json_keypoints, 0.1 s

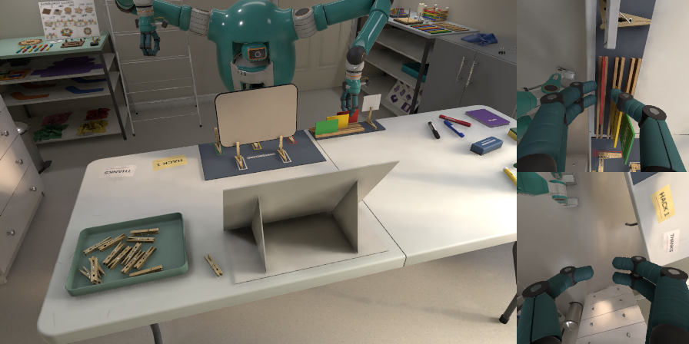R 361 -360 1073, 0 0 -100, 100 -2 0, 24, tips 0 -21 129, 12 20 131, -12 20 131. L 299 437 817, 1 0 -100, 94 34 1, 17, tips 0 18 146, 12 -17 147, -12 -17 147. Base. Camera 1697 224 1451, -82 -11 -57, -11 99 -3
{"right": {"points": [360.4, -359.9, 1193.0, 339.0, -359.9, 1073.0, 382.7, -361.0, 1073.1], "thumb": [0.0, -20.8, 129.3], "index": [11.5, 20.0, 130.6], "middle": [-11.5, 20.0, 131.1]}, "left": {"points": [298.5, 437.1, 937.0, 317.0, 443.4, 817.1, 281.8, 430.6, 816.9], "thumb": [0.0, 17.8, 145.7], "index": [11.5, -16.6, 146.6], "middle": [-11.5, -16.8, 146.6]}, "base": [0.0, 0.0, 0.000]}

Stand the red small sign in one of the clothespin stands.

{"right": {"points": [360.6, -359.8, 1193.0, 338.9, -359.9, 1072.9, 382.9, -360.9, 1073.0], "thumb": [0.0, -20.8, 129.4], "index": [11.5, 20.9, 130.5], "middle": [-11.5, 20.9, 130.9]}, "left": {"points": [298.6, 436.2, 915.0, 317.2, 443.6, 795.2, 281.5, 430.6, 794.8], "thumb": [0.0, 18.1, 145.8], "index": [11.5, -17.0, 146.7], "middle": [-11.5, -17.3, 147.0]}, "base": [0.1, 0.2, 0.000]}
